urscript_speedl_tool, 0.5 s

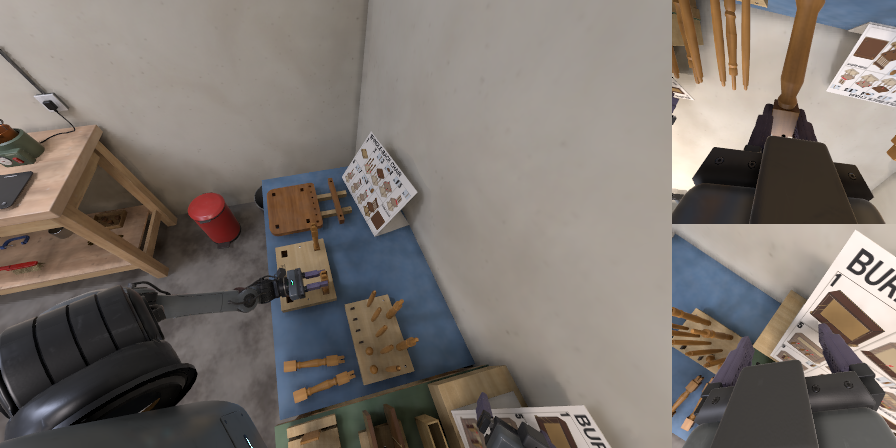R 351 609 -75, 45 80 39, 81 -18 -56, 94. L -44 799 290, 97 0 22, -22 0 97, 31. Base. Head 46 57. Camera 977, 0 84 54, 100 0 0

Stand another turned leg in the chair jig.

speedl(in_tool([0.000, 0.000, 0.000, 0.00, 0.00, 0.00]), a=5) # right
rq_move(0) # right
speedl(in_tool([0.000, 0.000, 0.000, 0.00, 0.00, 0.00]), a=5) # left
rq_move(135) # left
set_base([0.000, 0.000, 0.000])
set_head([0.00, 0.00])
